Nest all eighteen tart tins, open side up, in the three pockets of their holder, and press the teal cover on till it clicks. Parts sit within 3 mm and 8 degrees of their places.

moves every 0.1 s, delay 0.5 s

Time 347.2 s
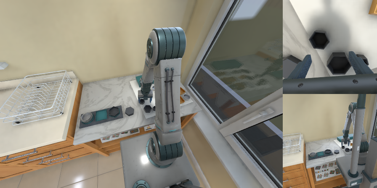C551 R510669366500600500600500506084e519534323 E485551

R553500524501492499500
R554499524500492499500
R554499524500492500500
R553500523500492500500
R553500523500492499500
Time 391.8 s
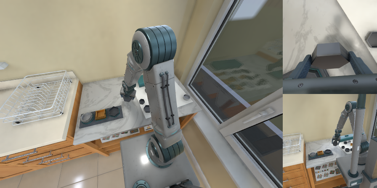C551 R470660371483594530597521490082e505530312 E485551

R497513515518492497500
R498514511518492497500
R499513508518492497500
R499511505517493497500
R500509503513495498500
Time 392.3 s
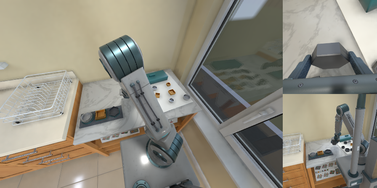C551 R467662381481581555598516511082e484536307 E485551

R500506501509497499500
R501503501
R500501500501499500500
hold
R501500500500500500500
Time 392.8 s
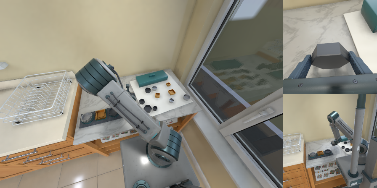C551 R466668387475562575596504529082e463553307 E485551

R501501500
R500505500
R500509500
R500511500
R500511500
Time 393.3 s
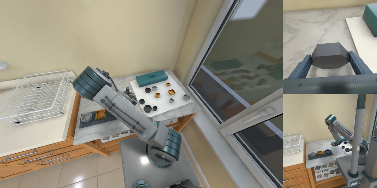C551 R466670387473556578595501532082e458558308 E485551

R500511500
R500510500
hold
R500502499
hold
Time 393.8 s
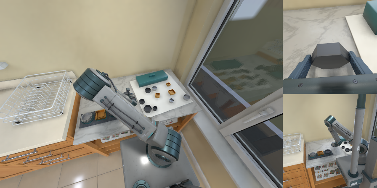C551 R466673387473556579595500532082e456561309 E485551

hold
R500502500499500500516
hold
hold
hold
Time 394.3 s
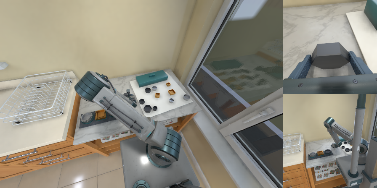C551 R466676387473555579595500532082e454565311 E485551

R500499499
hold
hold
hold
R500499500497500499512
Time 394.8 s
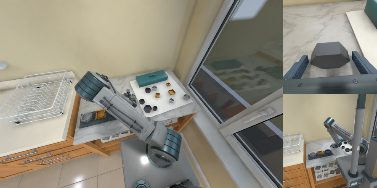C551 R466677387473556579595500532098e454566311 E485551

R500497500492500497500
R501494500487500496500
R501493500484500495500
R501493500483500494500
R501493500482500493500
R501492500482500494500
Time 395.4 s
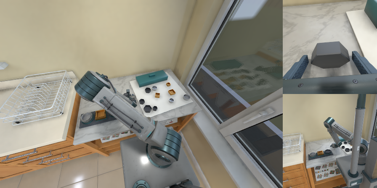C551 R466677387474557578595500532098e455564311 E485551

R501492500482500494500
R501492500482500493500
R501492501482500493500
R502493501482500494500
R501495500482499495500
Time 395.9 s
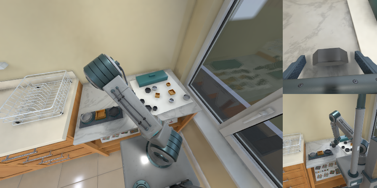C551 R466674387480578559595500532110e471549314 E485551

R500498499482499495500
R499500498481500494500
R500501499481500494500
R500501499481500494500
R501500499482500494500
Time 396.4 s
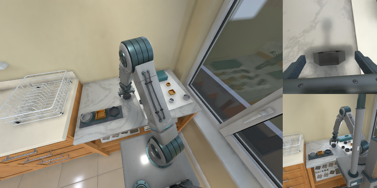C551 R466670387491595531595499531110e497541327 E485551

R500500499482500494500
R500500498482500494500
R501500499482500494500
R501499499482500494500
R500500499482500494500
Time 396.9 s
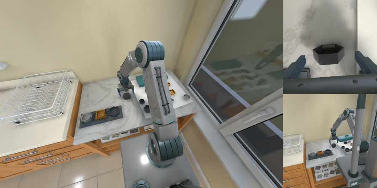C551 R466670387501600498595500532110e507549340 E485551

R500500499482500494500
R500500499482500494500
R501500499485500495500
R501500500490500496500
R501499500495500498500
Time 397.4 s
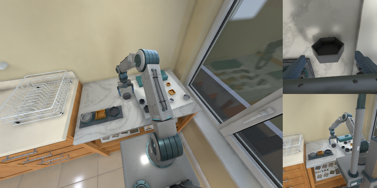C551 R466669386511594466595500532110e505563350 E485551

R500500499498500499500
hold
hold
R499505499500501500488
R498510498
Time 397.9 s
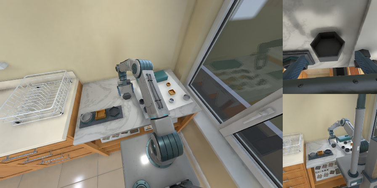C551 R466669386519579442595500532110e500579357 E485551

R499514498
R499514499
R500513499
R500512500
hold
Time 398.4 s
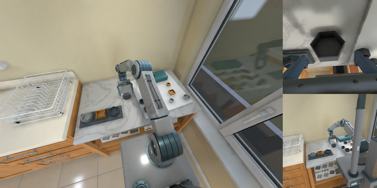C551 R466670386520578441595500532097e499581358 E485551

R500502500
R500500500
hold
R500500500500500500477
hold
